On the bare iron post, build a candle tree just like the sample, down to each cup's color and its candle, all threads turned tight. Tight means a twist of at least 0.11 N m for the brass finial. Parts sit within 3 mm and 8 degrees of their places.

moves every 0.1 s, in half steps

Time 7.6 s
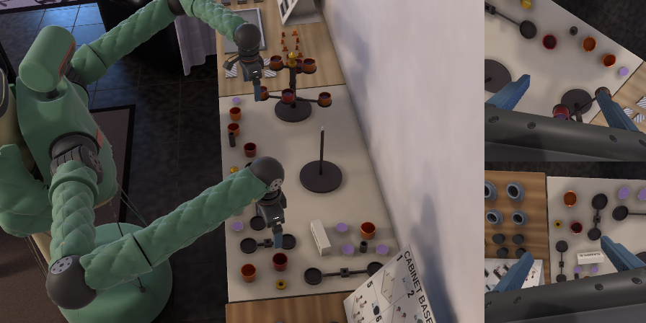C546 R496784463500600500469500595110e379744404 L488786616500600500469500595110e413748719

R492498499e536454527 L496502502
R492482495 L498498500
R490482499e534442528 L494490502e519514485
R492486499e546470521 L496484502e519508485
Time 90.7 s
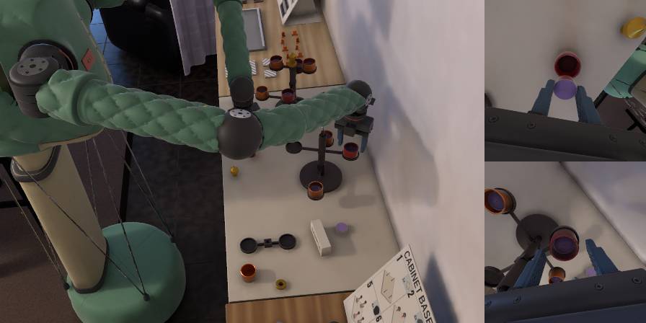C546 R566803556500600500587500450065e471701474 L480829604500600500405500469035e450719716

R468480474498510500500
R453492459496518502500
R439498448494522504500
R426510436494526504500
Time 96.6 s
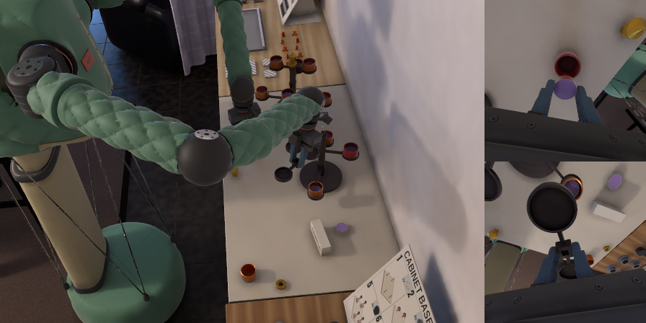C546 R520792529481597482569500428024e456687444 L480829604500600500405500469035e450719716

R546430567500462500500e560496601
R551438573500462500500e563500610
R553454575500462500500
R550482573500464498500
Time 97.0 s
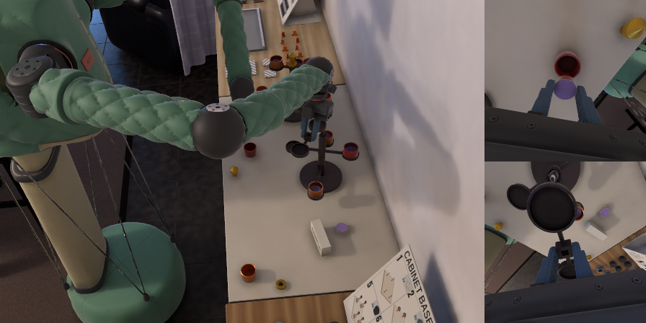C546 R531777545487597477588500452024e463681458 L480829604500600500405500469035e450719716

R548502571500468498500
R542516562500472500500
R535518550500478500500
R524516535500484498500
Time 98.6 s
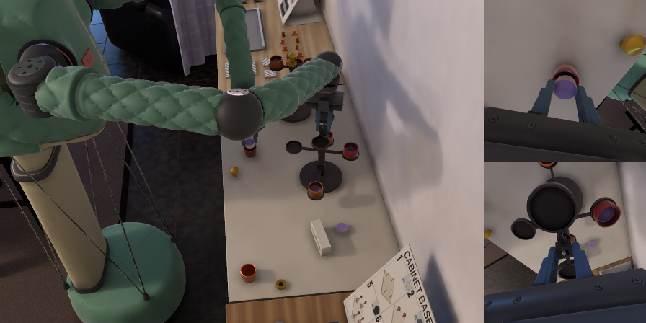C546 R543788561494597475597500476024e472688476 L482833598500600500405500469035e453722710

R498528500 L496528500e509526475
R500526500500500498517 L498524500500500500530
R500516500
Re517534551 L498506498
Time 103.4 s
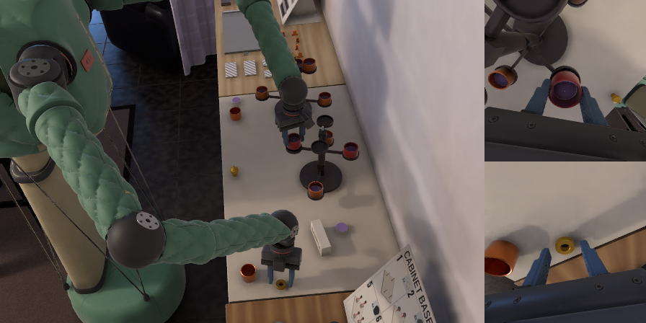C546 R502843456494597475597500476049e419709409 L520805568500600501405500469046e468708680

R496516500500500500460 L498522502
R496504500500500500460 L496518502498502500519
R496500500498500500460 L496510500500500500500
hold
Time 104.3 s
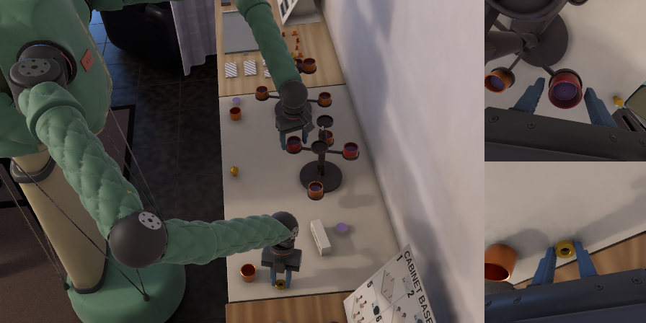C546 R502845456494596475597500475031e420710410 L521809568500600500405500469065e468711679

R498476500 L496476502
R498458504e538498526 L496464504
R501442512 L494462508500502500489
R510434533 L487474523
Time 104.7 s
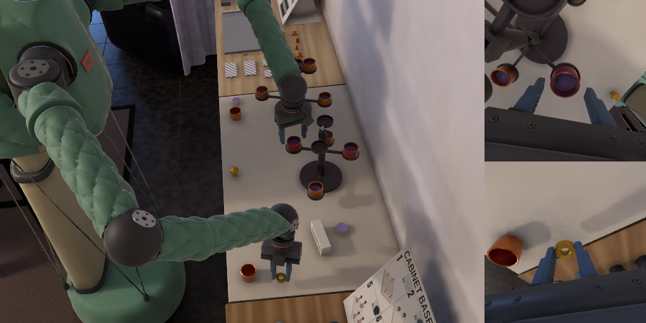C546 R502835458494597475597500475031e418707408 L520802569500600500405500470060e468708681

R520434559 L480490539
R527438581 L470514560
R531440588e588496567 L462524576
R536438594 L453528591
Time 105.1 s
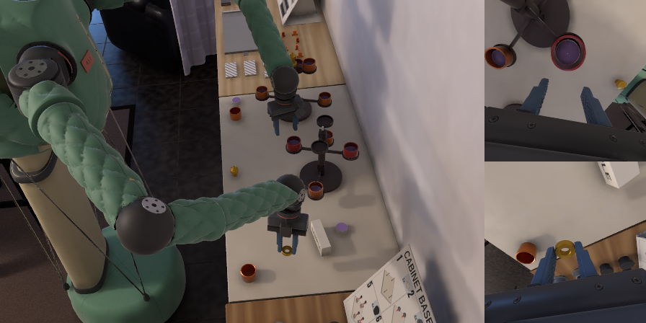C546 R509822474494596474597500475031e425703412 L514804582500600500405500470054e464707692

R534438592 L448530597e470526562
R531438590 L446532597e468526560
R532438592 L446532599e464526562
R532440590 L448532599500500500500e462528560
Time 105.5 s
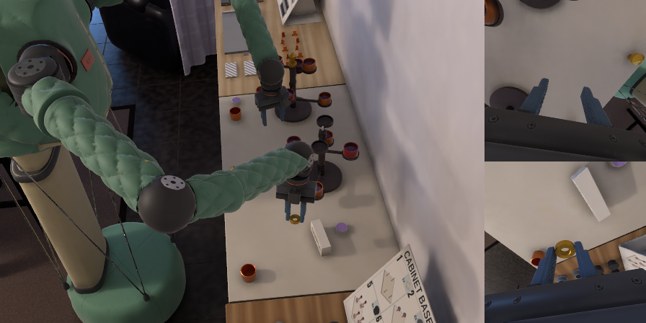C546 R516809493494596474597500475031e436698421 L503811602500600500405500470054e455708710

R534438592 L446532603e459526559
R534440590 L448532601
R536438594 L446534603
R534440592500500500500 L446534601
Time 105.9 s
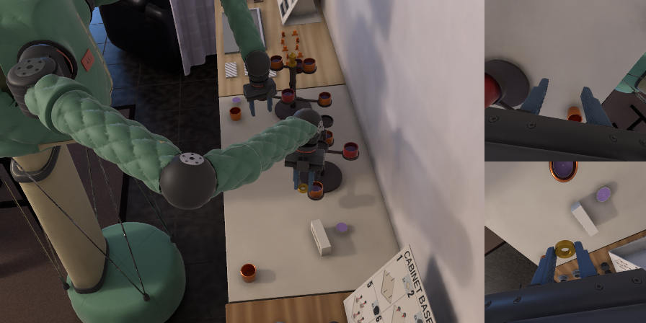C546 R523798509493596474597500475031e447694432 L495816621500600500405500470054e442709728

R534440594 L446534601e451522551
R532444592 L446532599e453514547
R534448594 L448532599
R536456600e576504622 L446534603
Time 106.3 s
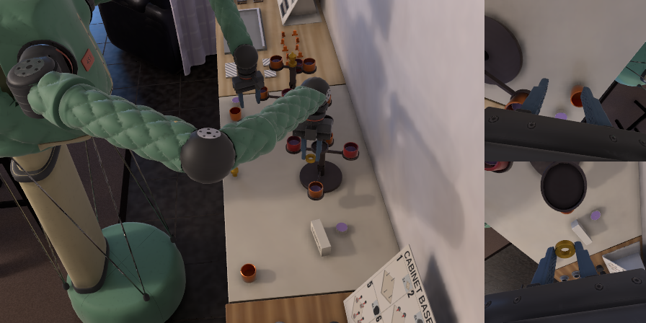C546 R531785532493597475597500475031e457690445 L483824644500600500405500470054e427710744

R538464604 L446532601
R538478602 L448532597
R536490598 L450532593e456510529
R531498582 L457526579e469508518
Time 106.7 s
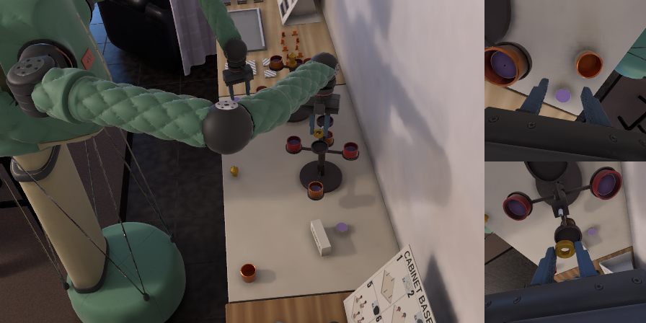C546 R539781550493596474597500475031e467687463 L474829662500600499405500470054e410711756

R526500567 L464520564e483506509
R517502543 L474516542
R510500529 L482510529
R505500512
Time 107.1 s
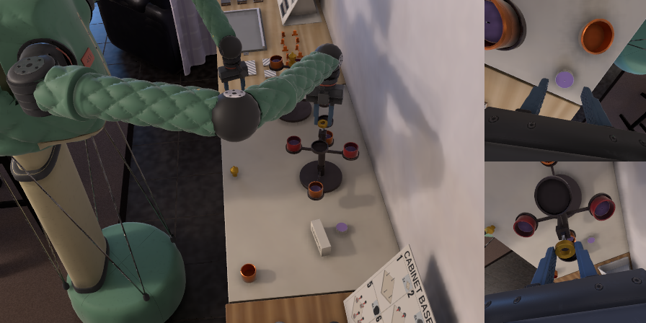C546 R543781562493596475597500475031e471688474 L469833673500600500405500470054e402710761

L492502504
hold
hold
R498510498 L498512498
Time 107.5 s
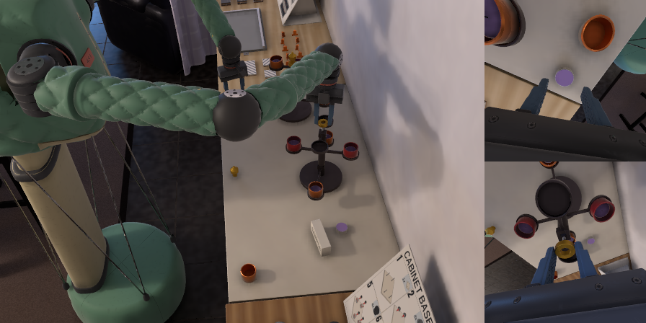C546 R543781562494596475597500475031e471688474 L468833673500600500405500470054e400710762

R500518500 L498524498
R500528498 L498540500
R500528498 L498548502
R498528498 L498544500
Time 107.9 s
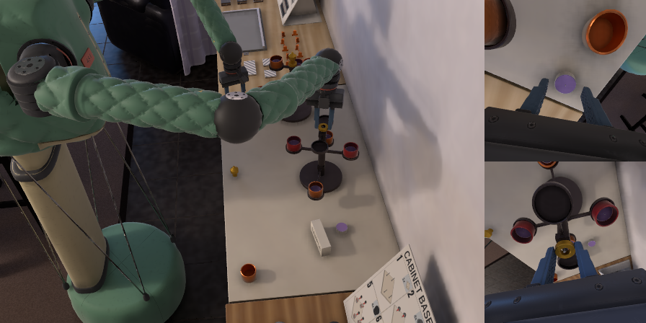C546 R544786562493596474597500475031e472691475 L469840674500600500405500470054e403714760

R496522498500500500518 L496532498500498500460
R496514498 L496516498500498500460
L496506500502500500460
L496502500502500500464
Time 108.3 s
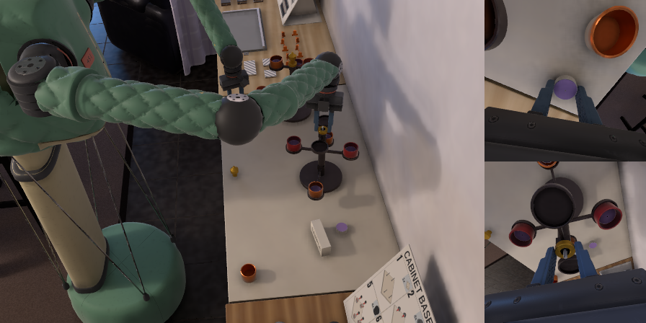C546 R543789562493596474597500475033e472693476 L469844674500600500405500469036e404716759

hold
L496502498500500500500
R500498498
R500490498
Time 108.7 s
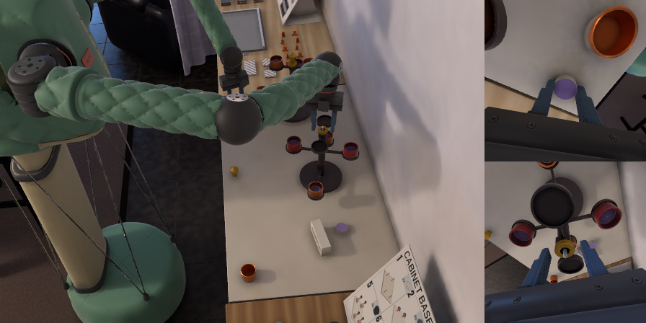C546 R544789562493596474597500475049e472693476 L469844674500600500405500469035e404716759

R498478496 L496500500
R498464492 L496490500
R499458486502500500505 L496480498e533498482
R502468470504502500500 L496466492
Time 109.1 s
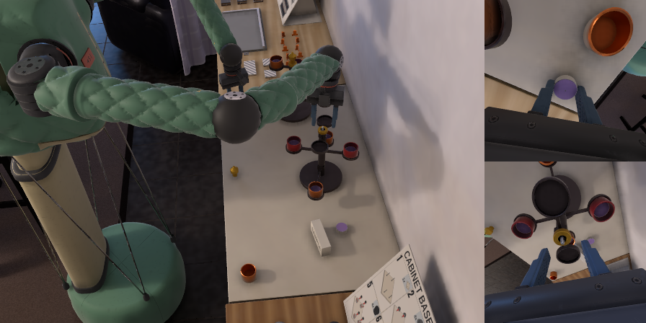C546 R544782561494597475597500475052e471689473 L469842674500600500405500469035e403714760

R507484447504504498500 L495456484
R511496423506508498500 L492456464
R515504409508508498500 L489462445
R518522397510510497500e491540477 L490472434e568506460
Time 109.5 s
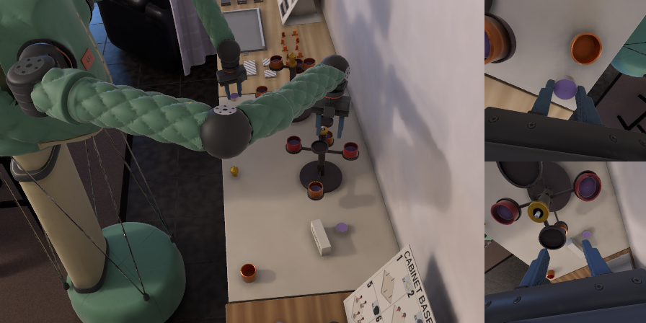C546 R546781544494598480596500471054e466689462 L467832665500600500405500469035e405712759

R516542401510510497500 L490480440
R514562407510512497500 L491488454
R511578419510510497500 L490494469
R510586429510510495500 L493498486
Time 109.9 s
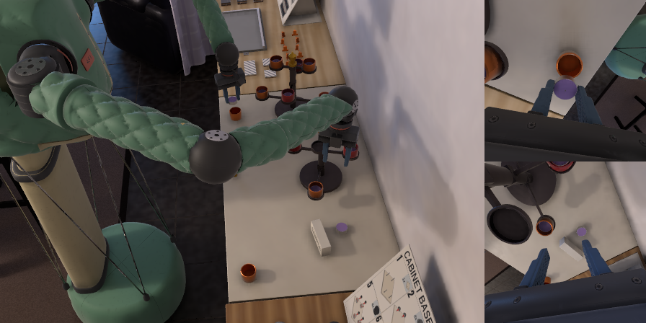C546 R550794527495599488593501464054e460695450 L466829657500600500405500469035e410712756

R510594433508510496500
R508600439508510496500
R507600445510510495500
R507598444510510493500e514578533
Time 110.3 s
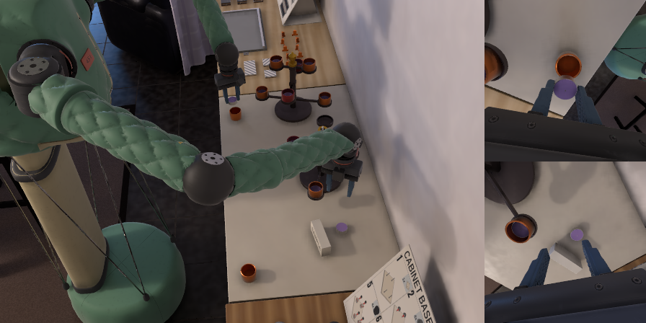C546 R552814514497600495590501456054e455707444 L466829657500600500405500469035e410712756

R509590447508508494500
R507578455506508496500
R504564464506506498500
R501544476504504498500
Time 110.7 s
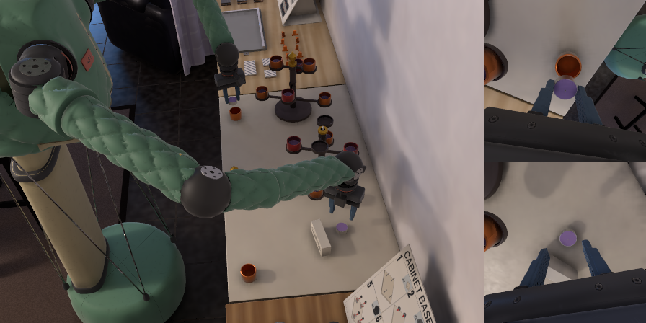C546 R553830506499600499588501452054e453715442 L466829657500600500405500469035e410712756

R501530482
R499514490500502498500
hold
hold
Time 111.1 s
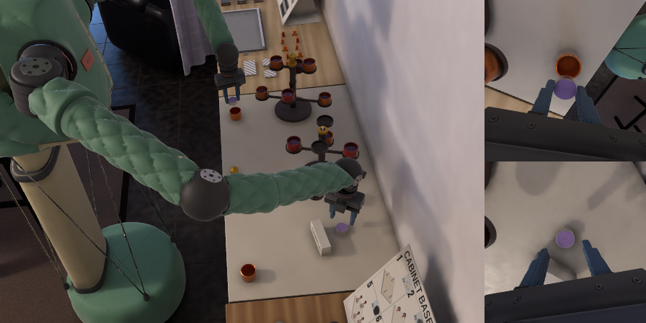C546 R553832504500600500587500451054e452717442 L466829657500600500405500469035e410712756

hold
hold
hold
R500500498
hold
R500500498
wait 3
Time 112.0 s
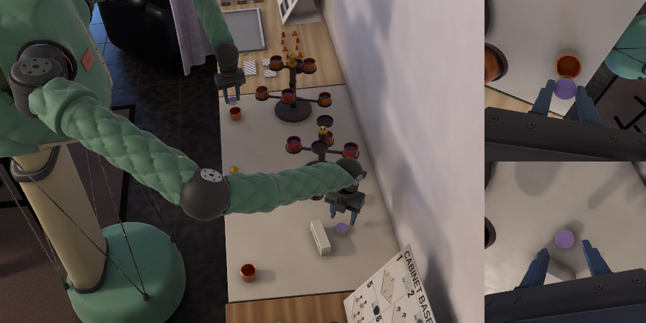C546 R554832504500600500587500451054e452717442 L466829657500600500405500469035e410712756

L499504490
L503508482
L506514472
L506518472
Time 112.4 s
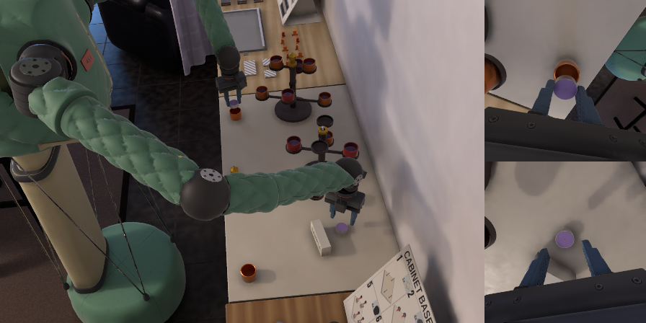C546 R554832504500600500587500451054e452717442 L468831653500600500405500469035e414714754

L503524480e552522459
L500528492e542520465
L496528500
L494522500
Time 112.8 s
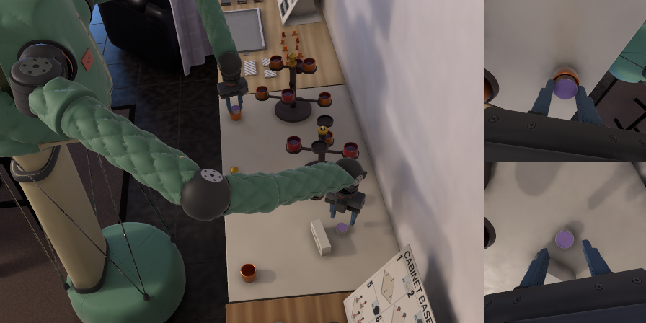C546 R554832504500600500587500451054e452717442 L468836651500600500405500469035e417716751

R498500498 L496514500
hold
hold
hold
R498510498 L496502500500500500530
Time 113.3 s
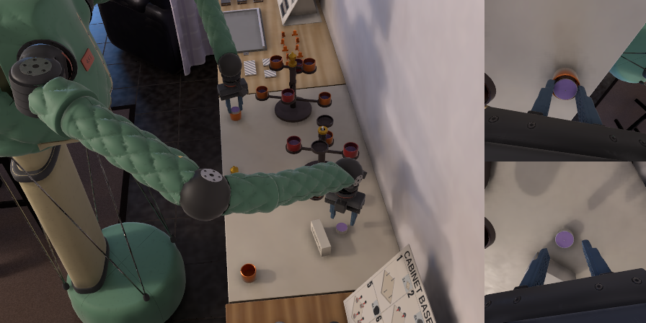C546 R554832504500600500587500451054e452717442 L468837651500600500405500469035e417717750

R498524498
R496540498 L496502500
R496546498
R498544500
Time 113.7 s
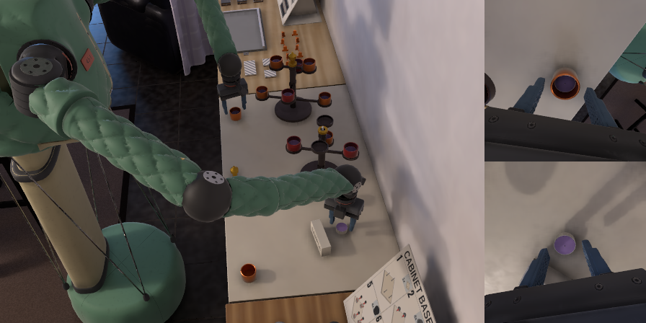C546 R553840504500600500587500451054e453721444 L468837651500600500405500469065e417717750

R500532500500500498460
R498516498500498498460 L496512500
R498506496500498500460 L496522500
R500498498500500500464 L496528500
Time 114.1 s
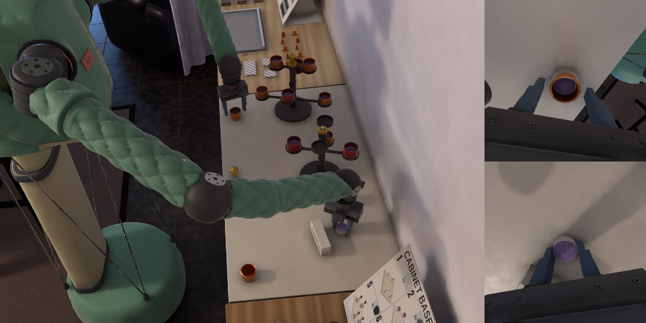C546 R554844504500600500588500452036e453723445 L468840651500600500405500469065e418718750

L496526500502502500460
L496518500502500500460
L496508500500500500460
R498500498 L498502500500500500460
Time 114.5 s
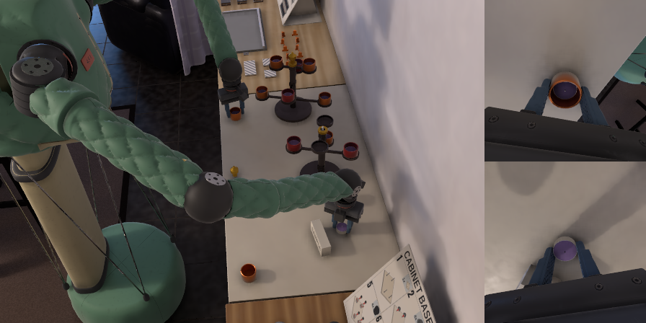C546 R554844504500600500587500452036e453723445 L468842651500600500405500469047e418720749

R498498498 L496502500500500500490
R498490498 L496502500500500500490
R498476498 L496502500500500500490
R492460496
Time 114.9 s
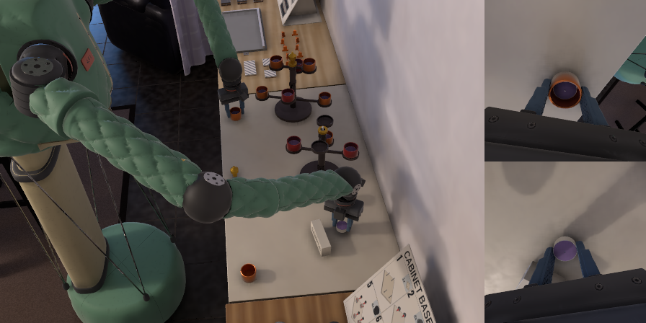C546 R554841504500600500587500451036e453722444 L468842651500600500405500469047e418720749

R483448491 L496500500
R461442478 L496490500
R440444464e489488483 L498476500
R417450451e476486467 L502458496e527484484
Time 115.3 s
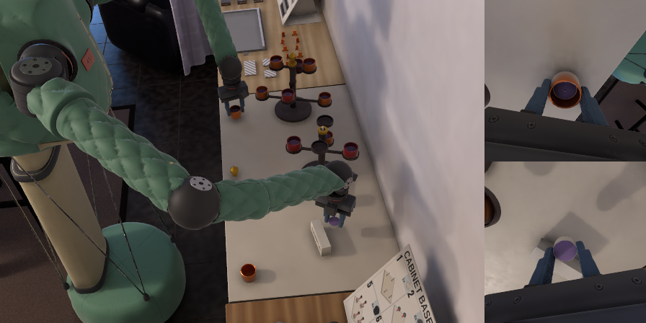C546 R544829499501600500587499451036e447715434 L468839651500600500405500469047e418719750

R409458445e470490464 L505444490
R402474444 L524436474
R400488444 L545436457
R396502440 L565438444
